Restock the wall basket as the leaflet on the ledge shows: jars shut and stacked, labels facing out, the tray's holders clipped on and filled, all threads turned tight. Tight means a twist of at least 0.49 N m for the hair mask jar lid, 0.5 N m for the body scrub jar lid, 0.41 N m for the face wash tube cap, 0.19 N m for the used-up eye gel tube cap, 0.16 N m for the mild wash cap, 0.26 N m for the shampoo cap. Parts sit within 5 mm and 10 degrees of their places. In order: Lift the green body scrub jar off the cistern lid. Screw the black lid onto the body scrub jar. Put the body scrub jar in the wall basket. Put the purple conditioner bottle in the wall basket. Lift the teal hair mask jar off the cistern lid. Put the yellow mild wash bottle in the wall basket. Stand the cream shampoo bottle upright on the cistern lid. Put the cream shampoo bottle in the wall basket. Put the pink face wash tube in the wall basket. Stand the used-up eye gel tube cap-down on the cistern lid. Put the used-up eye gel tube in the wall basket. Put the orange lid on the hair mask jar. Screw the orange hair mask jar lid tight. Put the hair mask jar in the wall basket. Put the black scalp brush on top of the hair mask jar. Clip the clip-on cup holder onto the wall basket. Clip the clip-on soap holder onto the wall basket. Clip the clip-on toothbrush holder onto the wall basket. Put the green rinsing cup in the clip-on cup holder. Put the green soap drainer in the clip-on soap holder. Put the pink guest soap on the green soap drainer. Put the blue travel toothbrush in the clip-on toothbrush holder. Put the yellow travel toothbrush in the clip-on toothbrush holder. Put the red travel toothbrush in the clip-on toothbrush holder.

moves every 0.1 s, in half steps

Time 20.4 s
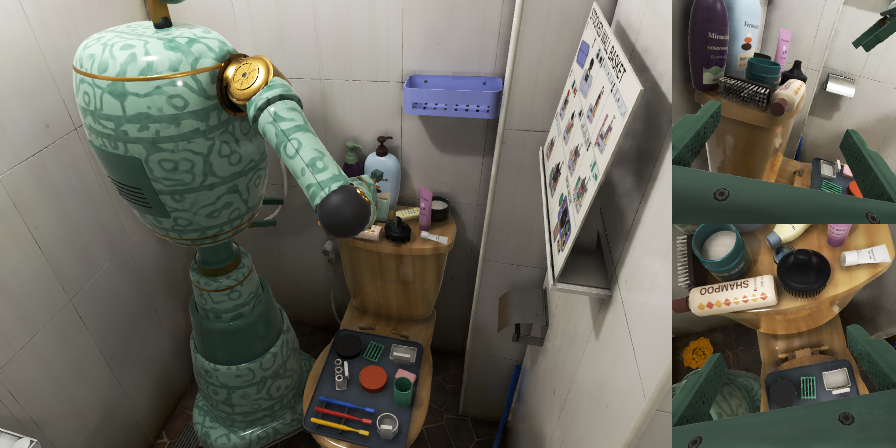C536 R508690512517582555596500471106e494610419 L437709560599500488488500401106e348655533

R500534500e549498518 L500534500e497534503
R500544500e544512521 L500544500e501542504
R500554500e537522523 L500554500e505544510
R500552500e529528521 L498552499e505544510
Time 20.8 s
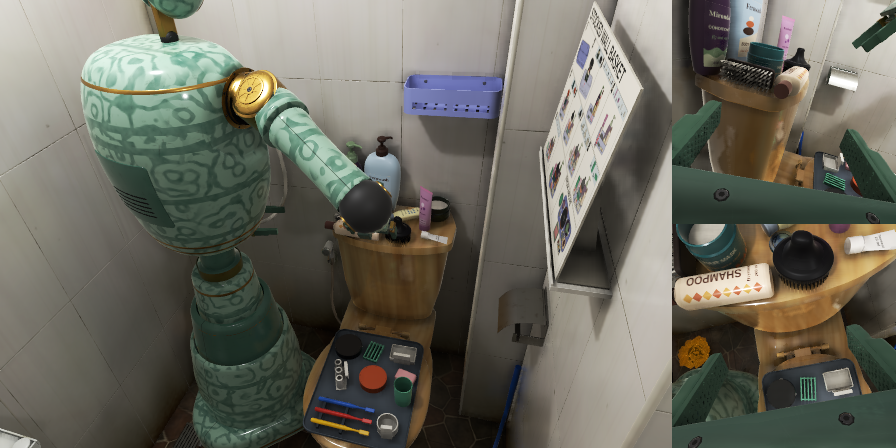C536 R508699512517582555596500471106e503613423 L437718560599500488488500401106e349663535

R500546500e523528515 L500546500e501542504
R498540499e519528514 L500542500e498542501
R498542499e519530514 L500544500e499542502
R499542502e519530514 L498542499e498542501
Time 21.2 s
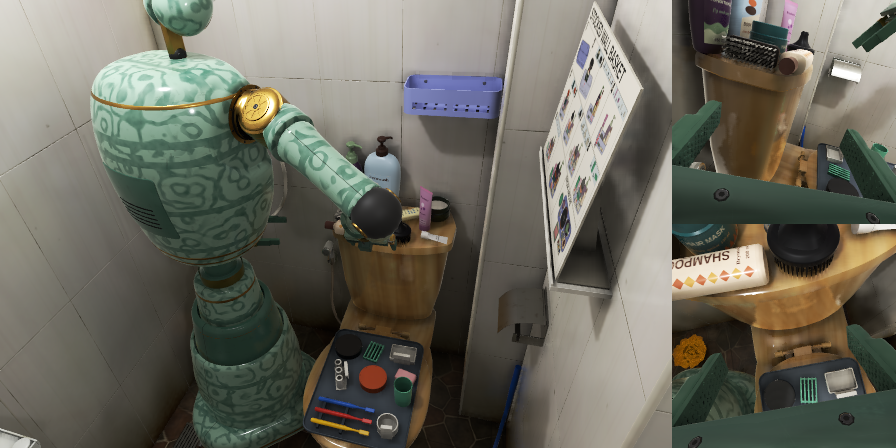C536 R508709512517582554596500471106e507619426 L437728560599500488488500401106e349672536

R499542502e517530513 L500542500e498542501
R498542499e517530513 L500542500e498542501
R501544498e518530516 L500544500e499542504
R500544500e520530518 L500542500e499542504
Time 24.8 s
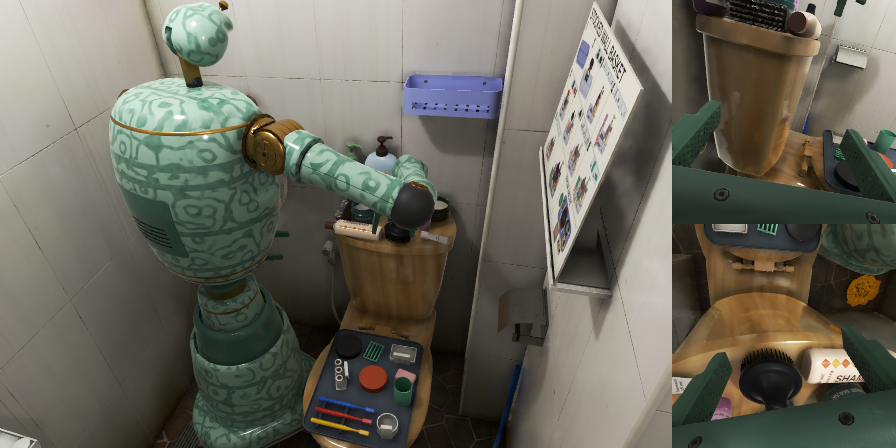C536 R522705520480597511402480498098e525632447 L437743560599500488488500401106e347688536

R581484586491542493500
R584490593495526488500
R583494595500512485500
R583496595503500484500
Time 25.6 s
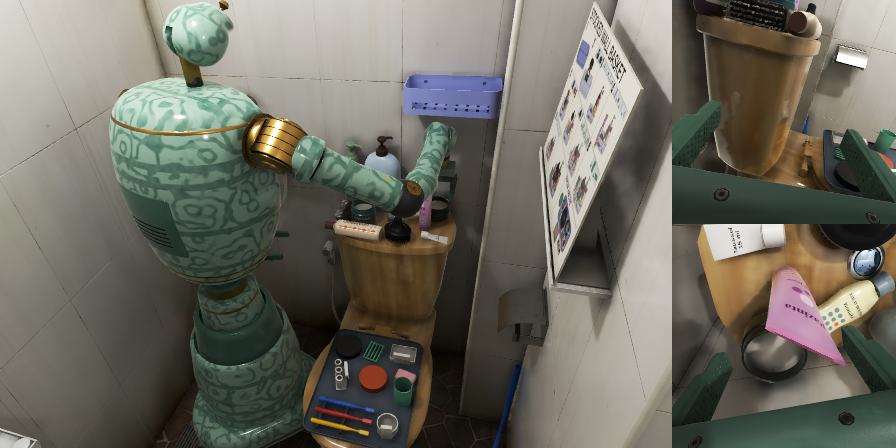C536 R558702560498599512402496517098e526652489 L437743560599500488488500401106e347688536

R531500536503490488500
R516500517502494492500
hold
hold
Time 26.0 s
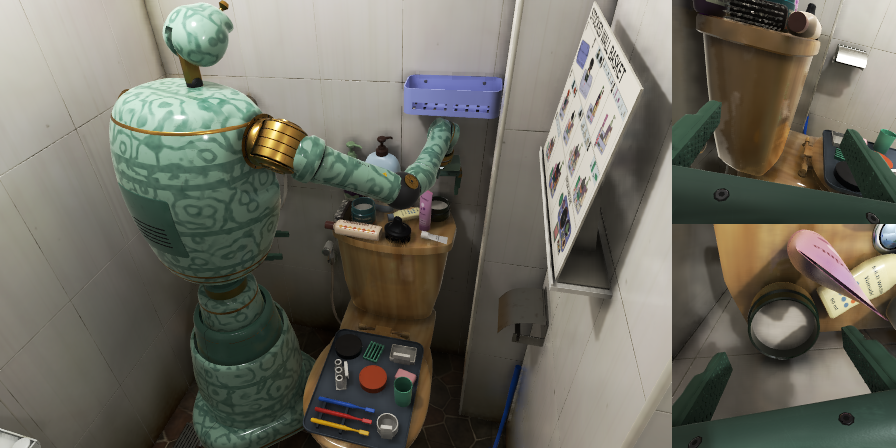C536 R562703566501599513401499512098e526652495 L437743560599500488488500401106e347688536

hold
R502512501
R501524504
R500534506501500498500
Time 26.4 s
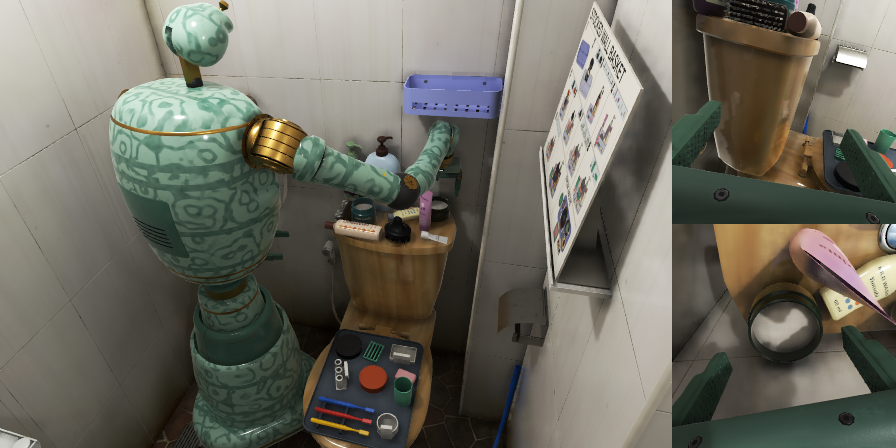C536 R562705566501599513401500512098e525653496 L437743560599500488488500401106e347688536

R502538507
R502538507
R500534506
R499528504
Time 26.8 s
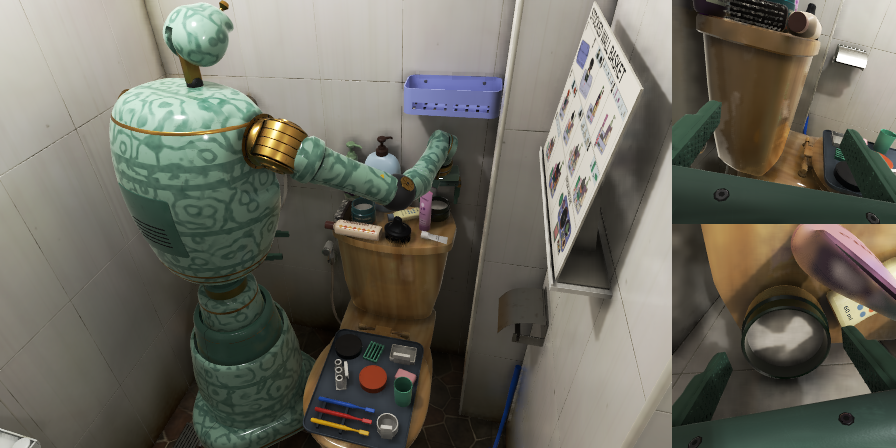C536 R563713567502599513401500512098e523655499 L437743560599500488488500401106e347688536

R499520502
R499510502
hold
hold
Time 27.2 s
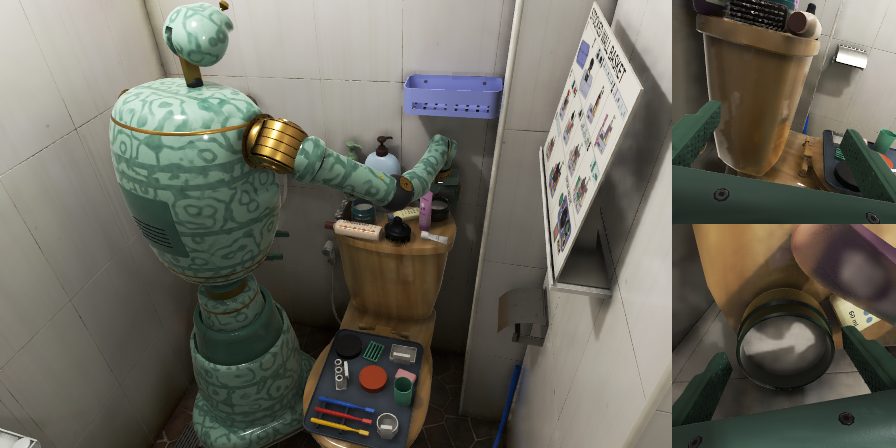C536 R563716568502599514401501512098e522656499 L437743560599500488488500401106e347688536

R500498500502500501460
R501500498502500501460
R501500498500500500460
R500500500500500500490
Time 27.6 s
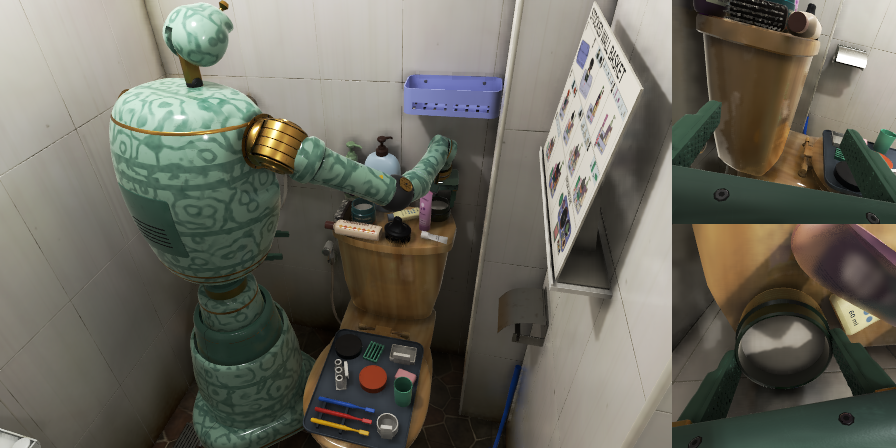C536 R563716568502599514401500512077e522656499 L437743560599500488488500401106e347688536

R500500500500500500490
R500500500500500500490
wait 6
R500480500
R506462495500498500500
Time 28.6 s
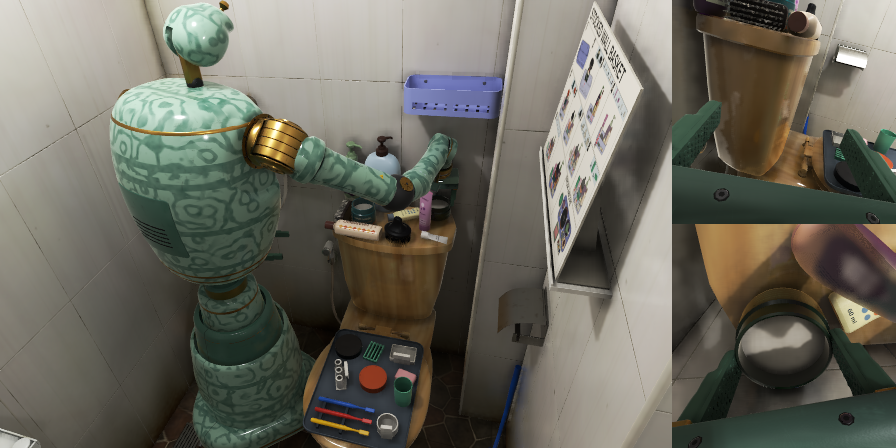C536 R563714568502599514401500512077e523656499 L437743560599500488488500401106e347688536

R531452473499490498500
R557452448495480494500
R559458419492468491500 L500500500
R541468401489454488500
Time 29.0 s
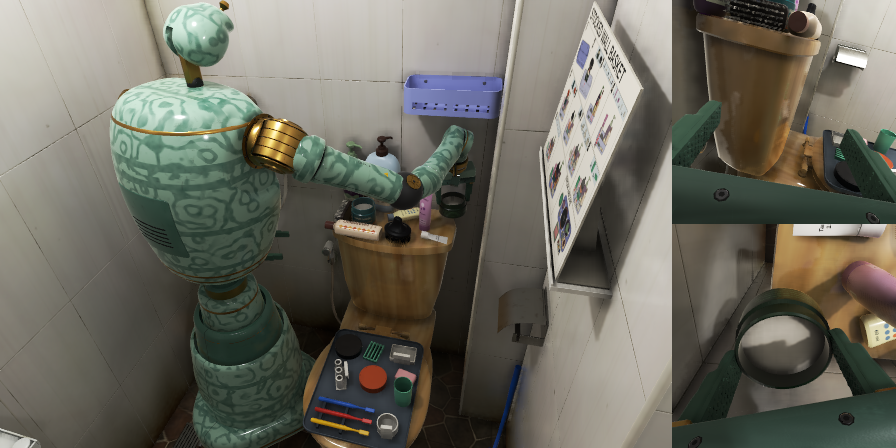C536 R573705555505599511400505493077e527651493 L437743560599500488488500401106e347688536

R504480391489446488500
R471490390486444490500
R442502398485446494500
R424510409487448496500
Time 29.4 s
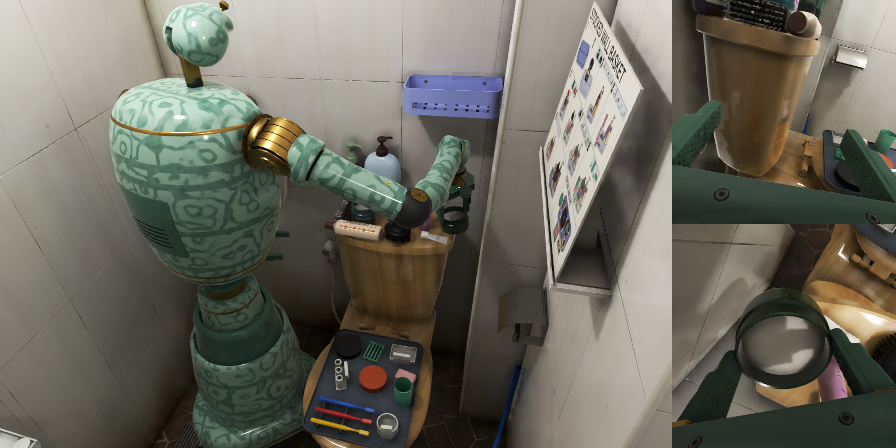C536 R566704532509600504412510453077e528646469 L437743560599500488488500401106e347688536

R410516422488452499500
R403520431490456499500
R397526437489456501500
R393530444489456503500
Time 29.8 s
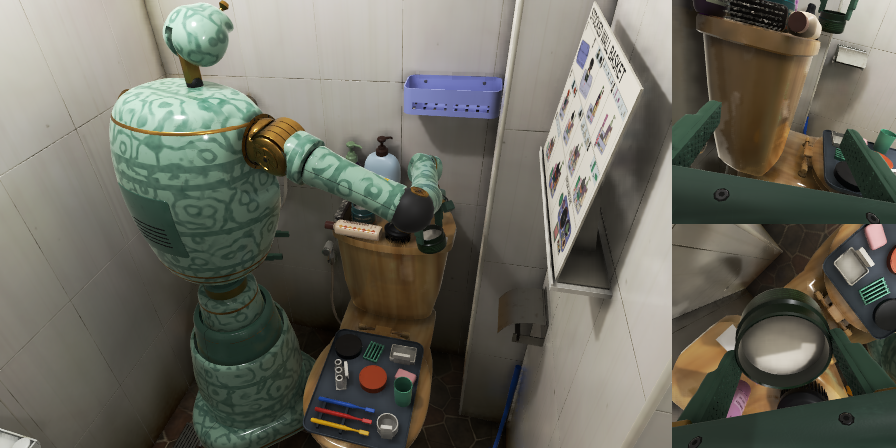C536 R546709518510600500433506426077e526635451 L437743560599500488488500401106e347688536

R390534454491456504500
R390538462492454506500
R387540472491452508500
R384542483493452509500
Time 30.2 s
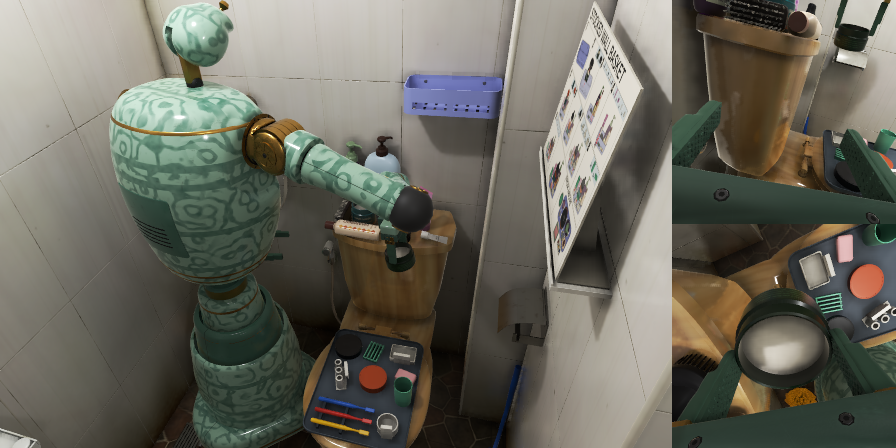C536 R525716511507600497458500409077e525631446 L437743560599500488488500401106e347688536

R384542498496450507500e471572498
R385542509495448509500e465588507
R391540523495446509500e460596522
R393540538497444510500
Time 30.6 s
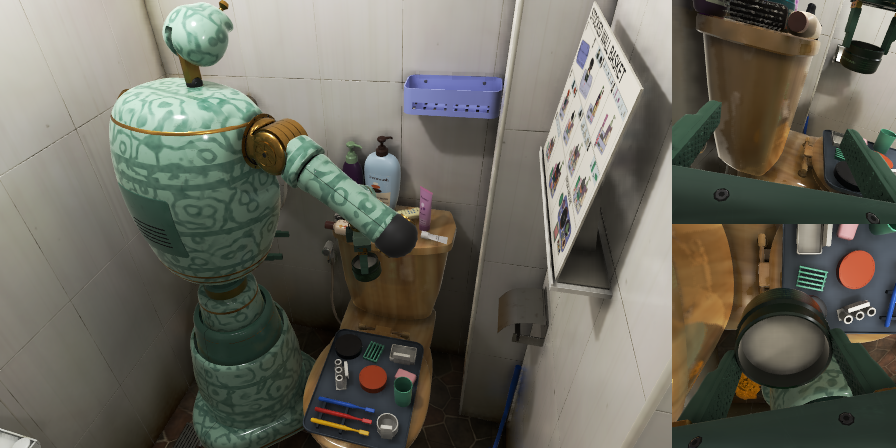C536 R498726513502600495501495400077e518649448 L437743560599500488488500401106e347688536

R396536551499444512500
R399530560499444512500
R407524569499444510500
R409520576499446510500
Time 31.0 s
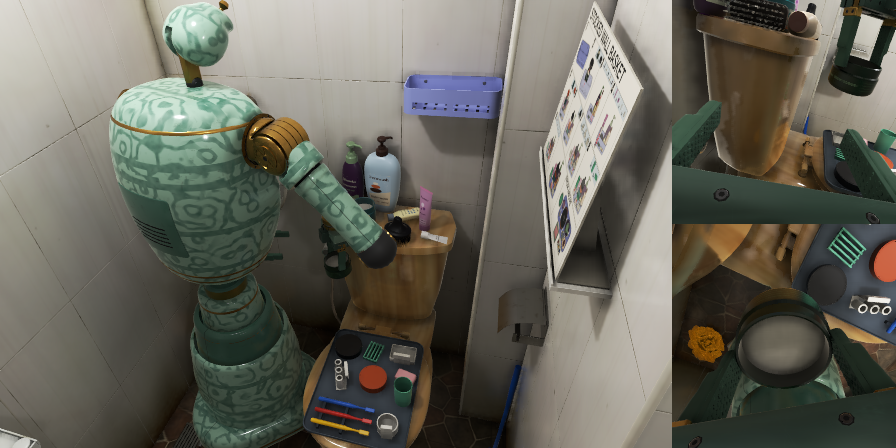C536 R480732525497600494538495408077e508668461 L437743560599500488488500401106e347688536

R412516583499448510500e450566596
R415510586500448508500e448556600
R419506587500450508500e451542605
R421502586500454508500e451528605
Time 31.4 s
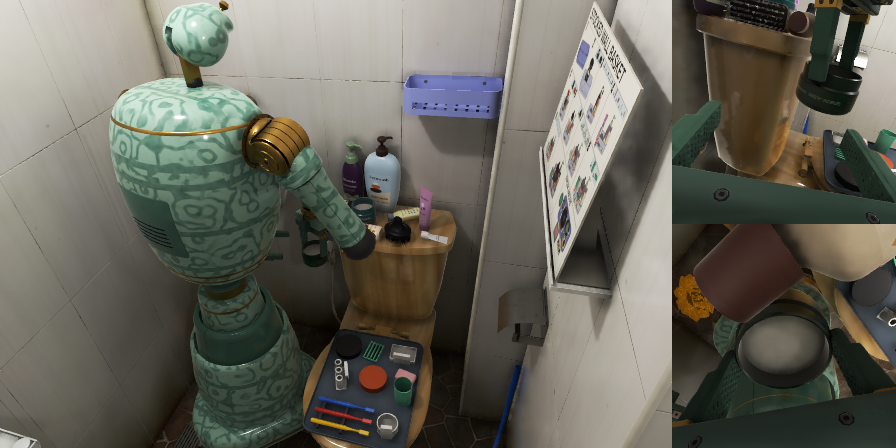C536 R460735545494599490574498433077e498680483 L437743560599500488488500401106e347688536

R426502575498462506500
R435504560499472504500
R450508538501484504500
R466510515
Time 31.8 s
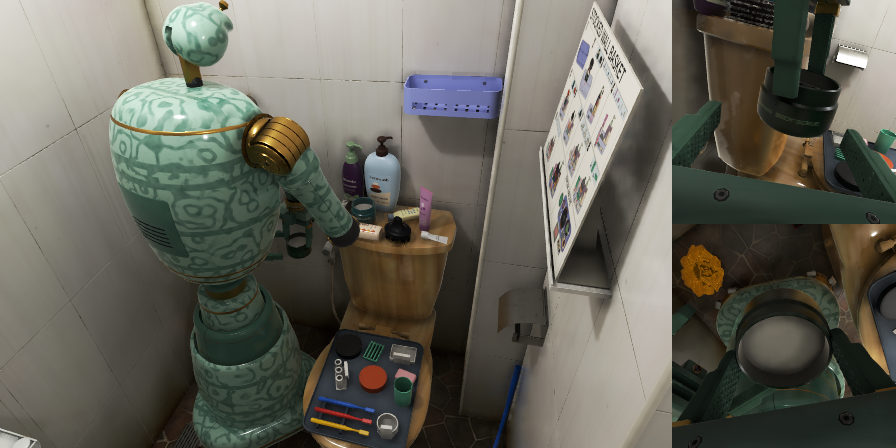C536 R447736557493599488585500447077e488683500 L437743560599500488488500401106e347688536

R483506501502500501500
R494502498
hold
hold
L515502492
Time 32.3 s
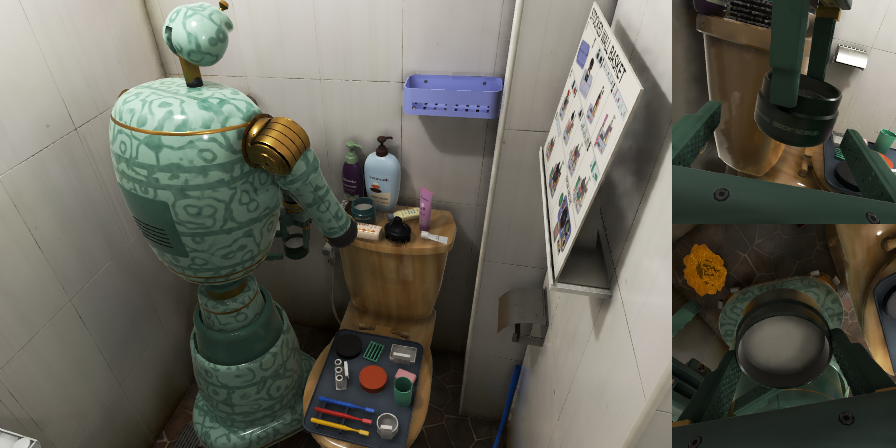C536 R445737557493599489585500447077e487684500 L437743560599500488488500401106e347688536

L530504482
L544506477500502500500
L550504479
L545502488
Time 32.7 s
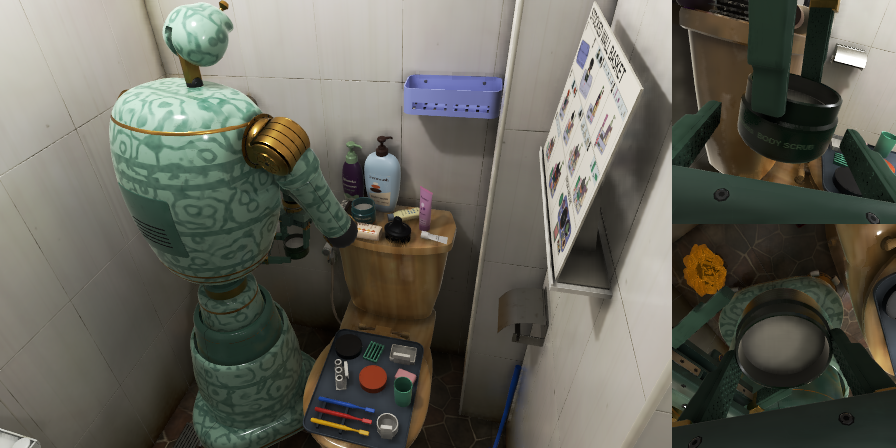C536 R446737556493599489585500447077e487684500 L444744556599500487487500401106e354688536

L533500493e515504513
L518500497e501504513
Le498502506
hold
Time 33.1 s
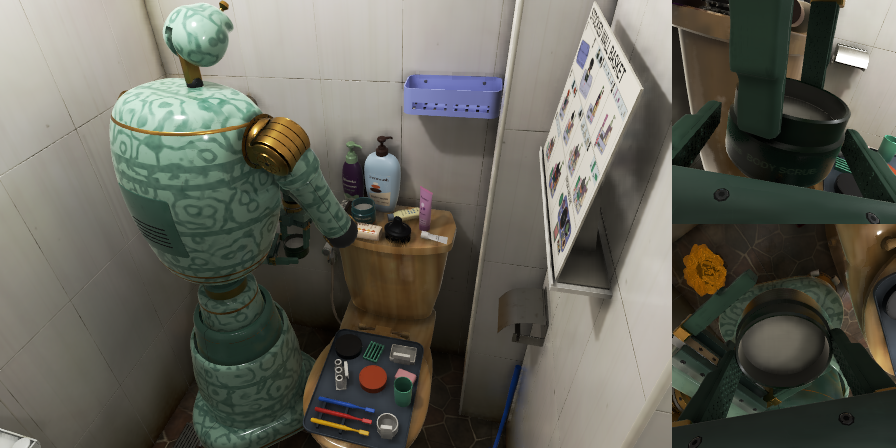C536 R445737557493599489585500447077e487684500 L450744555599500488488500401106e356689538

L498498499500500500460
L498500499500500500460
L500500500500500500460
L500500500500500500490
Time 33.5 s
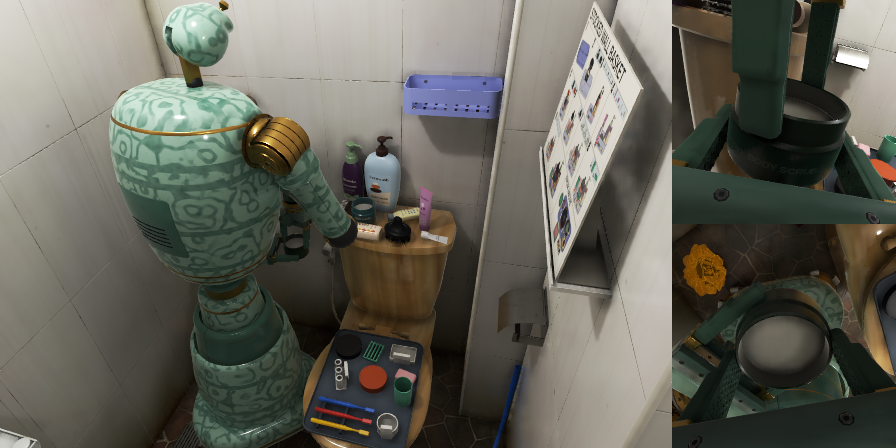C536 R446737556493599489585500447077e487684500 L450744555599500488488500401082e356689538

L500500500500500500490
L498500499500500500490
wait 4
R500498500500500500515
hold
hold
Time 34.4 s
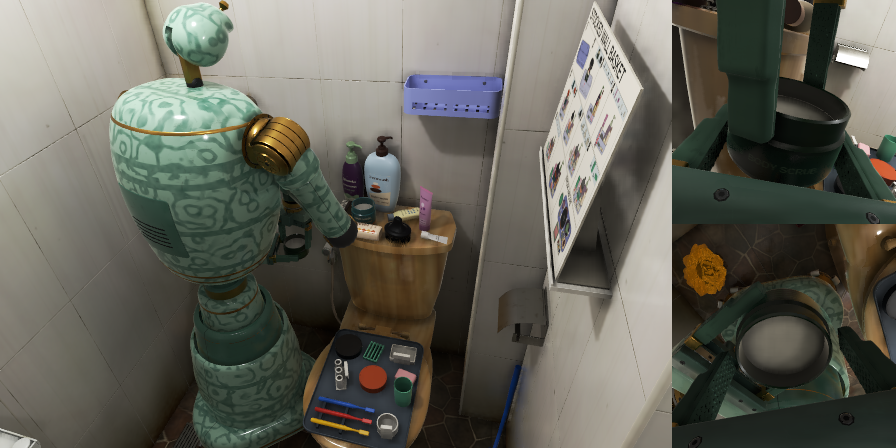C536 R446737557493599488585500447092e487684500 L450744555599500488488500401082e356689538

hold
R500490500
R501474502
R503452505
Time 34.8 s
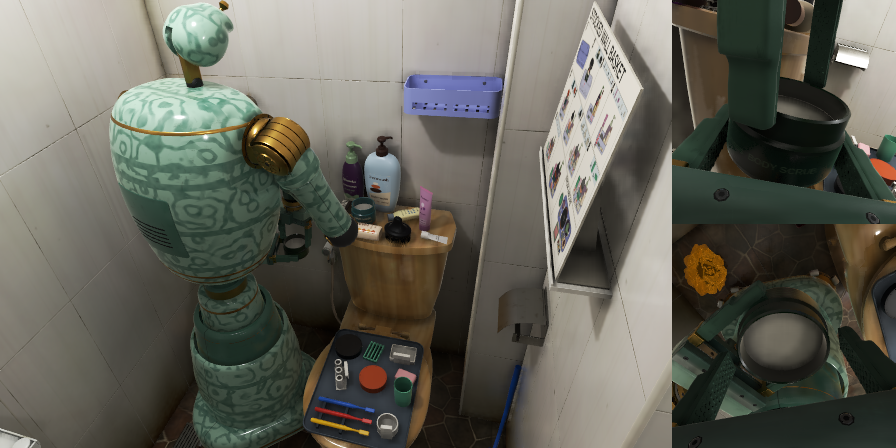C536 R446736557493599489585500447092e488683501 L450744555599500488488500401082e356689538

R505434506502500501500e516490515
R518440489506506502500e528490489
R541466451510512501500e542492435
R556498420509516496500e544492396
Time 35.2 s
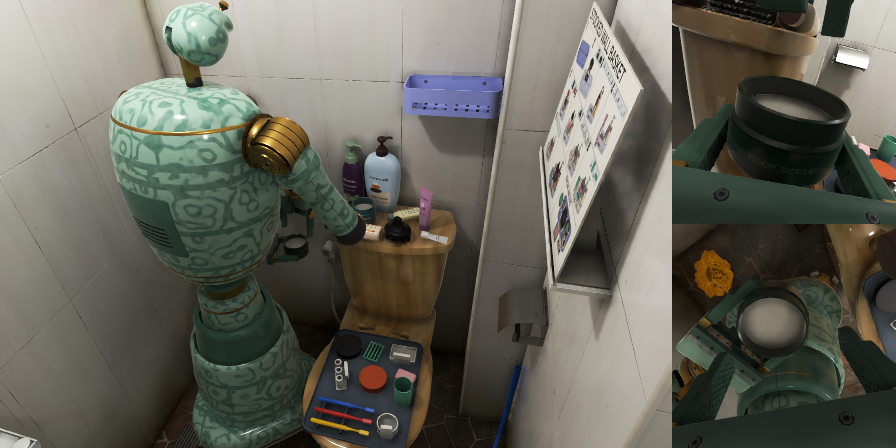C536 R450724553492599494582503443092e494681497 L450744555599500488488500401082e356689538

R558524406506518493500e536488383
R554544407502520492507e527482385
R551556411500520492500
R547566416502522492500
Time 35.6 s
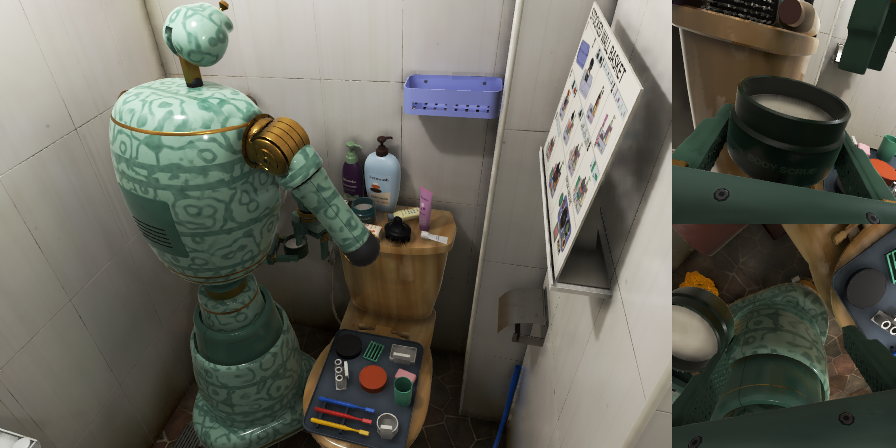C536 R462732534496600497573501432099e500678473 L450744555599500488488500401082e356689538

R544576421504522495500
R541582431503522497500
R541586437502522499500
R540588441504522501500
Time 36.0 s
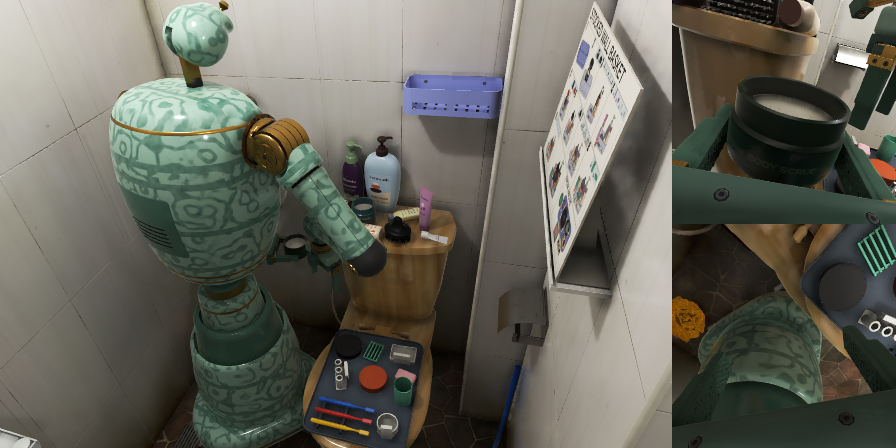C536 R470747520498600499563501422099e503671457 L450744555599500488488500401082e356689538

R539590443504522501500
R541592445504520499500
R541592445502518499500
R536588446501518498500
